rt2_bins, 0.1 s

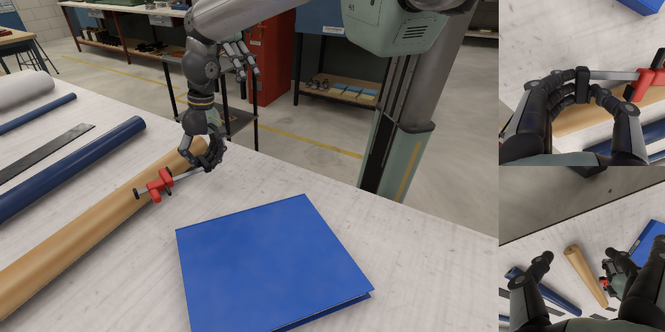R 536 50 236, 0 15 -99, -50 85 13, 82, tips 0 -55 146, 23 101 130, 0 45 147, -23 101 130. L 637 251 94, 12 6 -99, 91 39 14, 20, tips 0 21 144, 23 -17 146, 0 -17 146, -23 -17 146. Camera 598 833 510, -11 -78 -61, -98 17 -4

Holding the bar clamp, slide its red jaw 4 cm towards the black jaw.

0 131 132 126 131 126 138 82 128 130 128 128 129 128 128 126 128 128 129 128 125 129 130 129 127 114 244 128 128 128 128 128 128 128 128 128 128 128 128
